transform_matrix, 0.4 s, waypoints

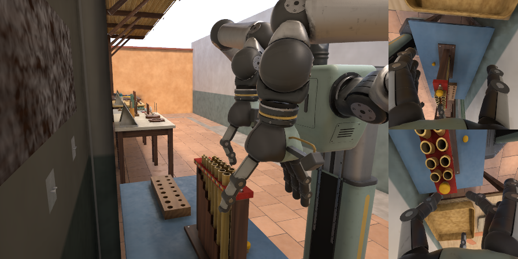R 411 167 368, -1 2 -100, -100 8 1, 46, tips 0 -32 145, 23 92 138, 0 31 146, -23 91 138. L 476 354 356, -1 -17 -99, 100 -1 -1, 126, tips 0 76 145, 23 -74 147, 0 -74 147, -23 -74 147. Base. Camera 728 721 567, -30 -93 -20, -95 31 0
right matrix: -0.078 -0.997 -0.005 0.411 -0.997 0.078 0.018 0.167 -0.018 0.007 -1.000 0.368; gripper: 0.046; thumb: 0.000 -0.032 0.145; index: 0.023 0.092 0.138; middle: 0.000 0.031 0.146; ring: -0.023 0.091 0.138
left matrix: 0.005 1.000 -0.012 0.476 0.986 -0.007 -0.169 0.354 -0.169 -0.011 -0.986 0.356; gripper: 0.126; thumb: 0.000 0.076 0.145; index: 0.023 -0.074 0.147; middle: 0.000 -0.074 0.147; ring: -0.023 -0.074 0.147
base: 0.000 0.000 0.000

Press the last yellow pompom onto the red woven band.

right matrix: -0.348 -0.937 0.025 0.344 -0.937 0.349 0.017 0.155 -0.024 -0.017 -1.000 0.357; gripper: 0.052; thumb: 0.000 -0.035 0.145; index: 0.023 0.102 0.130; middle: 0.000 0.033 0.146; ring: -0.023 0.102 0.129
left matrix: 0.005 1.000 -0.013 0.476 0.986 -0.007 -0.167 0.353 -0.167 -0.012 -0.986 0.356
